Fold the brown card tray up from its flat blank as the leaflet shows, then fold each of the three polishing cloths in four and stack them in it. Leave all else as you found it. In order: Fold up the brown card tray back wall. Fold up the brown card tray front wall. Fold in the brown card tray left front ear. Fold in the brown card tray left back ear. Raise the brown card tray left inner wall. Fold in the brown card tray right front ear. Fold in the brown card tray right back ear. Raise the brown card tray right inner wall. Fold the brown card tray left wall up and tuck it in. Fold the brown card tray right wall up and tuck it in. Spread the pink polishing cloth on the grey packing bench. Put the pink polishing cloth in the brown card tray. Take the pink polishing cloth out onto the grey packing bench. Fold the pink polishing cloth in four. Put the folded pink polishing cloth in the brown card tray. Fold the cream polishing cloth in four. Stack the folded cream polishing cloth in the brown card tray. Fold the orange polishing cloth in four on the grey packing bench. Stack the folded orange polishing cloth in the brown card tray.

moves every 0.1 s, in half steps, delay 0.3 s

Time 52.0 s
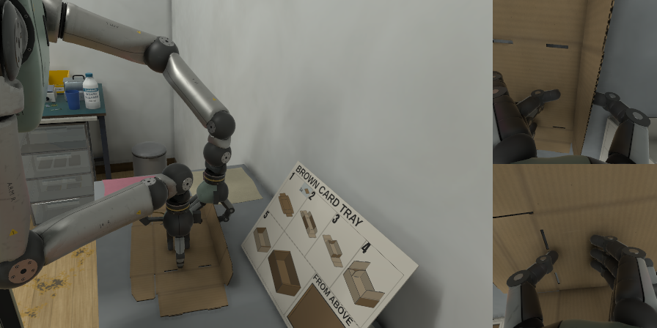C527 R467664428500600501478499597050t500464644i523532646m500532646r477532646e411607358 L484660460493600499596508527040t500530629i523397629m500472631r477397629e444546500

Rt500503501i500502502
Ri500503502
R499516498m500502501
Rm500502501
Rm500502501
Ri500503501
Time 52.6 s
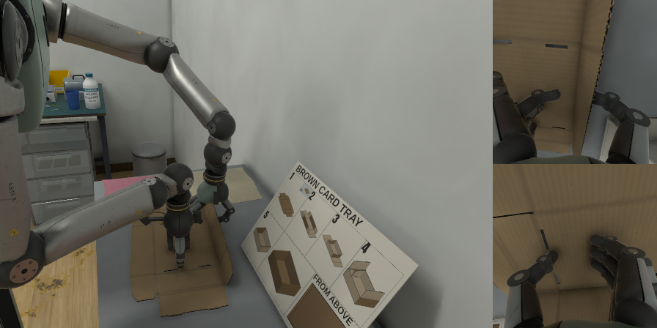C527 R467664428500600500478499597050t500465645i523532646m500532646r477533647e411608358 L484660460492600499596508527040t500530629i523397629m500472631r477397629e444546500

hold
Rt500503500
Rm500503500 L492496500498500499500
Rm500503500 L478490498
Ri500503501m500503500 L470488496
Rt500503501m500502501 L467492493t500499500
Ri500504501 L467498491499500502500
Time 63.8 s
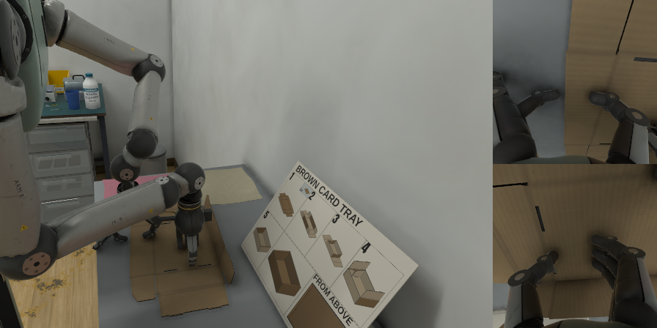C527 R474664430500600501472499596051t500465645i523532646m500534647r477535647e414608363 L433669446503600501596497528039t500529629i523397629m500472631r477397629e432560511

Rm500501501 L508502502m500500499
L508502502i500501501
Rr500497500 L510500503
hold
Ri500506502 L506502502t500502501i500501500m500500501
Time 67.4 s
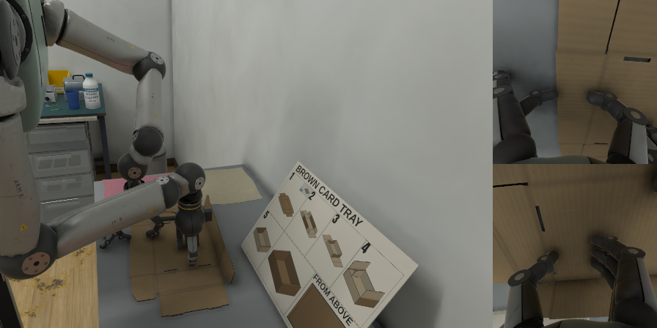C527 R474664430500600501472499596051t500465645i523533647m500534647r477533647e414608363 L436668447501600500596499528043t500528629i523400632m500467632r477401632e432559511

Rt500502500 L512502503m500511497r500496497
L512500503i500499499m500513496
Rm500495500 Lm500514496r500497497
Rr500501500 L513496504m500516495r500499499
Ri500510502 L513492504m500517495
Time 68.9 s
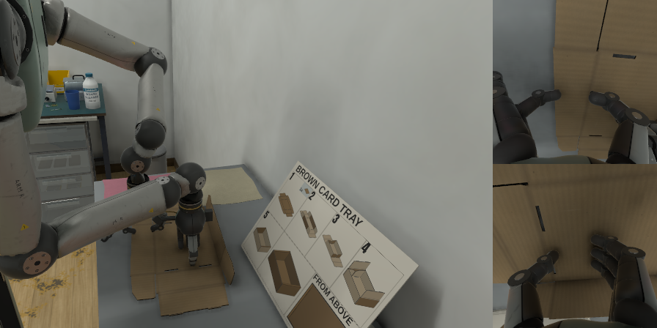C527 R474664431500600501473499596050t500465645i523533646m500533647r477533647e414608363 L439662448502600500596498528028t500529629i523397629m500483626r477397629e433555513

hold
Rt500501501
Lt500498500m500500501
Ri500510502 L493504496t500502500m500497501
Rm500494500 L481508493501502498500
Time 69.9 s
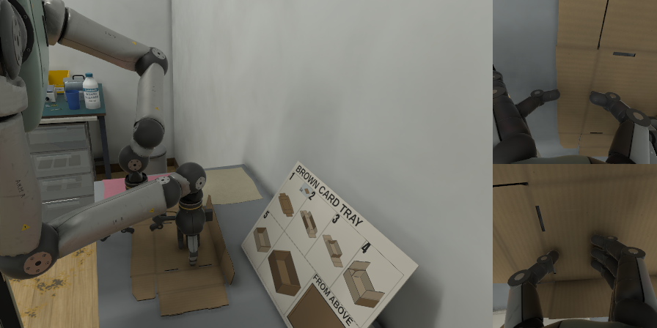C527 R474664431500600501473499596050t500465645i523533646m500533647r477533647e414608363 L436663447503600500596497527042t500531629i523397629m500471631r477397629e433557512

hold
L500502500
hold
Rm500494499
hold
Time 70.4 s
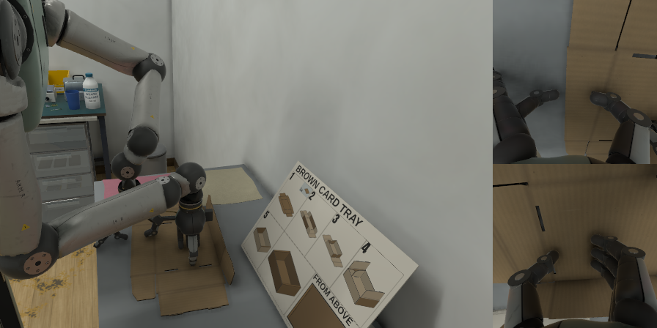C527 R474664431500600501473499596050t500465645i523533647m500533647r477533647e414608363 L433667446503600501596497527043t500531629i523397629m500470631r477397629e432560511

hold
Rt500501501m500501500
Rm500504501
L502500501
Rm500503501r500499500
Rm500503500
Rt500500501
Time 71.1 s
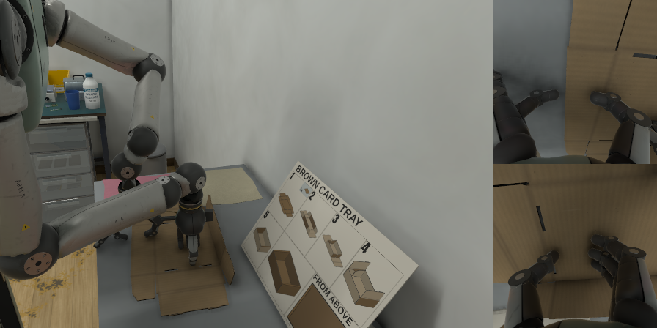C527 R474664430500600500473499596048t500466645i523534646m500532646r477534647e415608363 L433667446503600501596497527043t500531629i523397629m500470631r477397629e432560511

Rm500504500
L502502501501500498500
L504506501504500495500
Rt500499501i500509502 L504508501504502495500
Rm500500501 L504506501
Rm500499500r500498500 L506506502
L508506502
Rm500499500 L510504503i500502502r500503502
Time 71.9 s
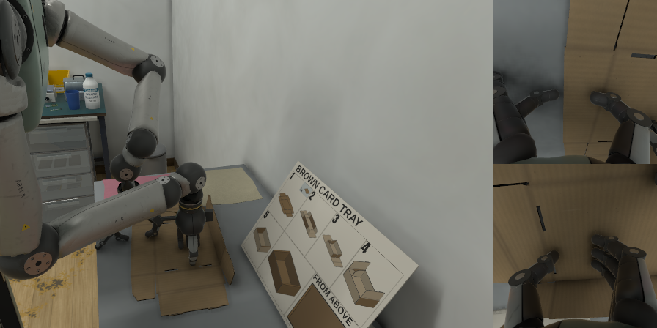C527 R474664430500600500473500596050t500466645i523534646m500534646r477534647e415608363 L434668446506600502596494526043t500531629i523396628m500470631r477396628e432561510

L511504505i500503503r500503503
Rt500499501 L511502505i500504504r500504503
L512502503
L512502503m500500501r500504504
Rm500499501 Li500504504r500504504
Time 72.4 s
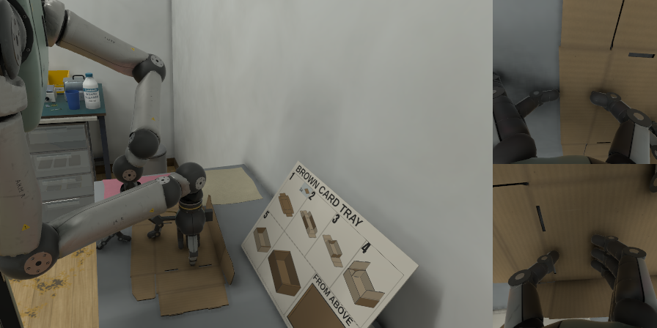C527 R474664430500600500473500596050t500466645i523534646m500534646r477533647e415608363 L436669446505600502596495526043t500531629i523395627m500470630r477395627e432560510

Rr500498500 L510504503
Rt500498502i500509503m500498501 Lm500503500
Rt500498501 Lm500504500
hold
Ri500509502r500501500 Li500504503m500505500
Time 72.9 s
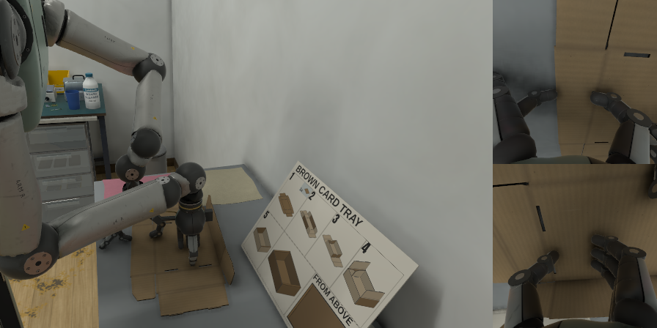C527 R474664431500600501473499596050t500465645i523533647m500533647r477532647e415608363 L437669447505600502597495526047t500532629i523397628m500467631r477397628e432560510

R495532495 L510504503m500506500
Rm500499500 L513502504i500503502r500504503
L515502504i500503502m500507500
L515502506i500503502r500504503
Ri500510502 L515502506i500504503m500510499
L513502504501498496500m500511498r500502502
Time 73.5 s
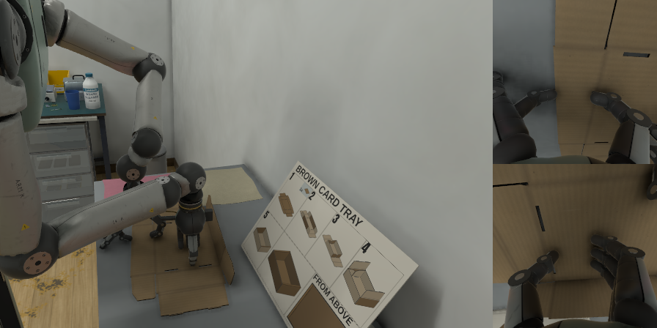C527 R474664431500600501473499596050t500465645i523533647m500533647r477532647e415608363 L437668447504600502597495525048t500532629i523398629m500466631r477398630e432560510

Rt500499501 L513502504m500513498
L513500504i500502502m500514497
L513496504m500515497
L513492504m500516496r500501501
L515488504m500517495r500499499
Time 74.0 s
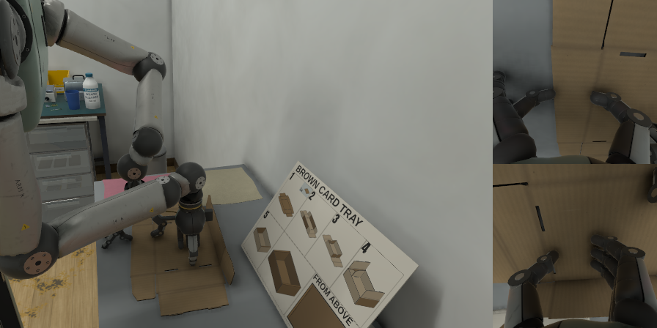C527 R474664431500600501473499596050t500465645i523533647m500533647r477533647e415608363 L438668447505600502596495526049t500531629i523400631m500464632r477400631e432559511

L515486504i500497498m500518494r500498498
L517484505m500519493r500497498
Ri500510502 L517482505i500497497m500520493
L517484505m500521492
Ri500510502 L516490502i500499499m500522491
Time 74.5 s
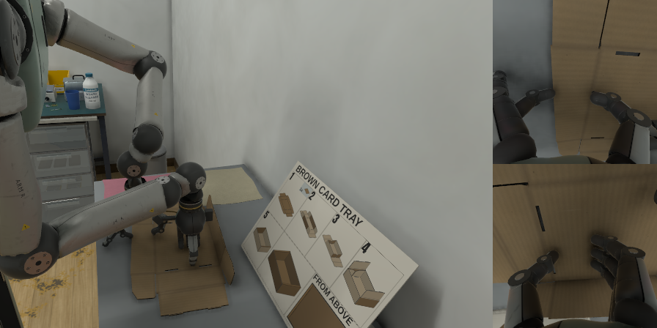C527 R474664431500600501474499596050t500465645i523533647m500533647r477533647e415608363 L438665447505600502596494526050t500531629i523399630m500464633r477399630e433558511

Lm500523490
Rm500500501 Lm500499500
Rt500499501m500500501 Lm500489505
Rm500501500 Lm500486506
Rm500501500
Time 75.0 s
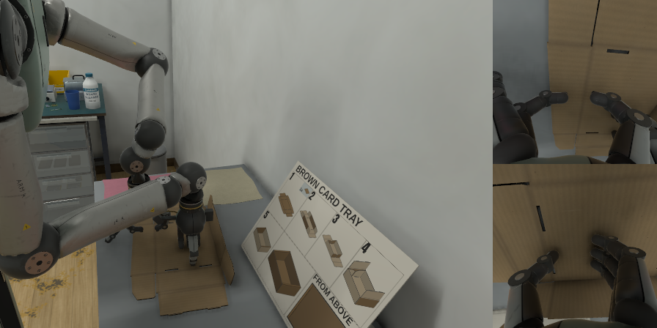C527 R474664431500600500473499596050t500465645i523534647m500533647r477533647e415608363 L441663448506600502596493526029t500531629i523397629m500484625r477397629e434556512

Rm500501500
R493532494t500499501i500509502 Lt500503500m500500501
L495500503500488500500t500499500m500501500
R493528494 L490498507498472501500t500498500
R493526494 L485498508498464501500
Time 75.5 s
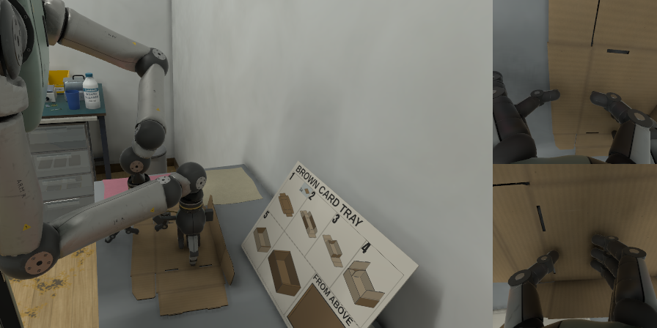C527 R474664431500600500473500596050t500465645i523534646m500533646r477533647e415608363 L441663448506600502596493526043t500532629i523397629m500471631r477397629e434556512

R493524494i500508502 L485498508498462501500
R493522494 L485498508497460503500
R493520494m500500501 L485498508497462503500
R493518496i500507502 L485498508499462502500
R493516496m500499500 L483498508499462502500
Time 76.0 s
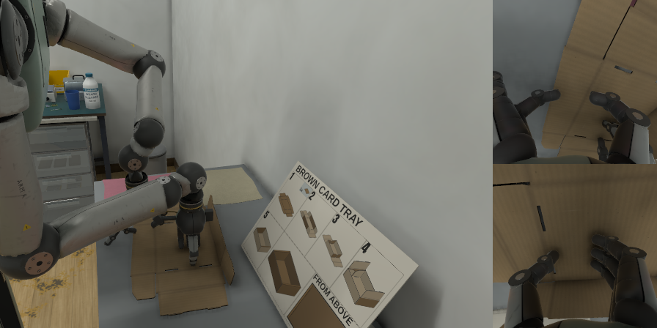C527 R475664431500600500473500596050t500466645i523534647m500533646r477533647e415608363 L437663450504600502583496555040t500530629i523397629m500472631r477397629e429559515

R493514496 L483498508497462503500
R493512496t500498500 L485498508497462503500
R493510496i500506502 L485498508498462501500
R493508496 L485498508498462501500e486502515
R493506496t500498500 L488498507498464501500
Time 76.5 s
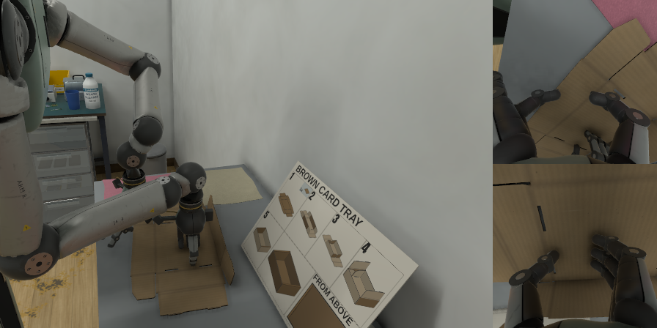C527 R474664430500600501473499596049t500466645i523535647m500533647r477533647e414608363 L433662453501600501559499581040t500530629i523397629m500472631r477397629e425562519

R495504496t500499500i500504501 L493500504500462500500
R497502497t500501500 L496500501500462500500
R497500497i500501500 L498500501500464500500
R497498497 L498500501500464500500
Ri500499500 L498500501500462500500
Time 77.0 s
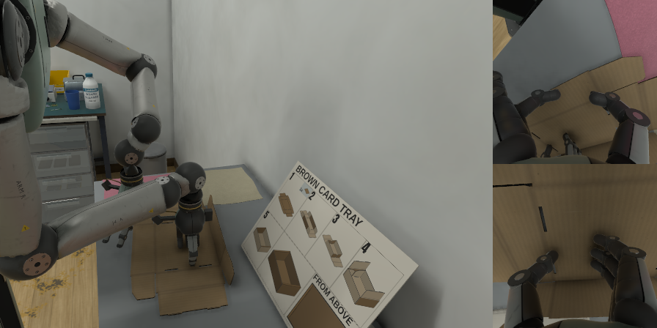C527 R474664430500600501472499596051t500464645i523537648m500533647r477533647e414608363 L431662454500600500527500596040t500530629i523397629m500472631r477397629e421563522

R498496499i500497499 L496500501500462500500
R498494499t500499500m500502500r500502500 L496500501500462500500
R501494498t500495500i500501499m500505500r500505500 L498500501500464500500
R501498496t500492500i500506499m500509500r500509500 L498500501500464500500
R500500494t500489500i500510500m500511500r500511500 L496500501500462500500
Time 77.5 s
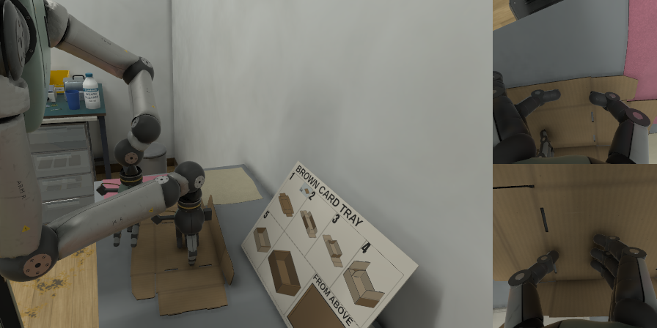C527 R474663430500600500472500596051t500465645i523535647m500533647r477533647e414608362 L430662455500600500488500599040t500530629i523397629m500472631r477397629e418566523

R500500494t500488500i500511500m500512500r500512500 L496500501500462500500e501494504
R500498494t500487500i500512500m500512500r500512500 L495500503500462500500e512482503
R500498494t500487500i500512500m500512500r500512500 L498498501500464500500
R500500494t500487500i500512500m500512500r500512500 L496500501500464500500
R500500494t500489500i500510500m500510500r500510500 L498500501500462500500
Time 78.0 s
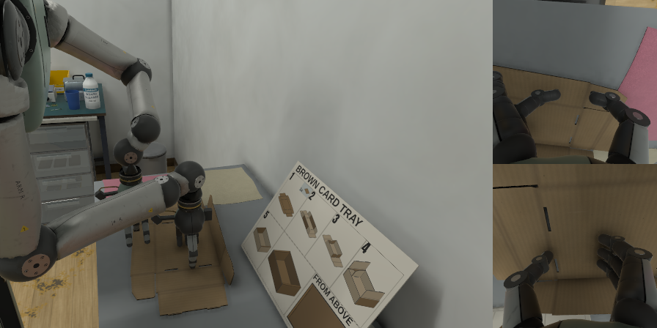C527 R474662429500600500472500596077t500452645i523547647m500547647r477547647e414608362 L430662456500600500457500590040t500530629i523397629m500472631r477397629e418565523

R500500494500502500500 L499500498498464499500
R502500494t500496499 L500502492499464498500e497506497
R502498494 L503504488499464498500
R500498494 L506504487499464498500
R500500494 L506504487499464498500
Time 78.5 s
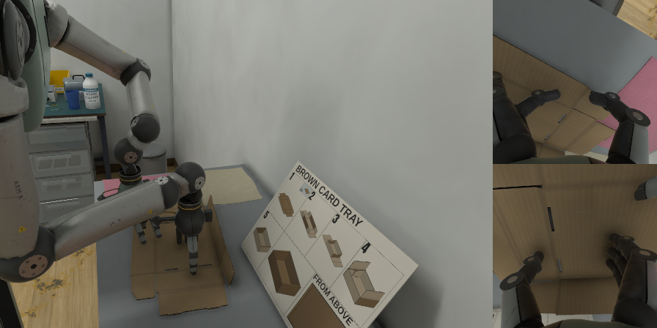C527 R474662428500600500473500596103t500439646i523560647m500560647r477560647e413608361 L430662455501600500429501571040t500530629i523397629m500472631r477397629e416567524

R500500494t500499500 L503504488499464498500
L503502488499466498500
R499498496 L503502488499466496500
R502498494 L503504488501464496500
R502498492 L505502489499464498500
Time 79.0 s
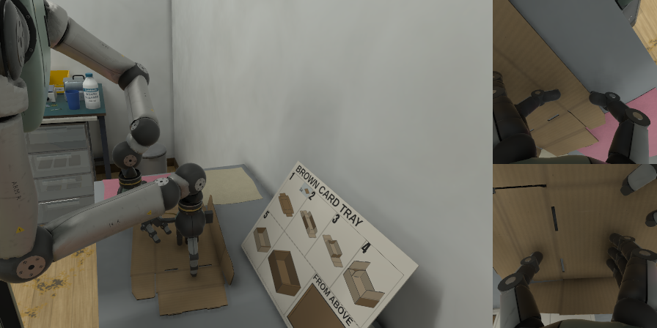C527 R475662426500600500473500596104t500438645i523560647m500560647r477560647e413608361 L431663452503600499410503543040t500530629i523397629m500472631r477397629e415570522

R500498494 L504502487499464498500e503510490
R499500496498502499500 L503504488499464498500
L505504489499466498500
R501502498 L505502489499466498500
R499504498 L503502488501464498500
